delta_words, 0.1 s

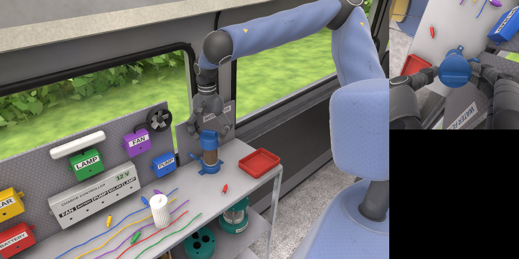R 18 518 761, 0 100 0, -91 0 41, 64, tips 0 -44 173, 15 42 174, -15 44 176. Camera 676, -4 54 84, 100 7 0

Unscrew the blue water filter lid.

R up 1 away 1 ccw 24 close 15t500527492i500479496m500478495
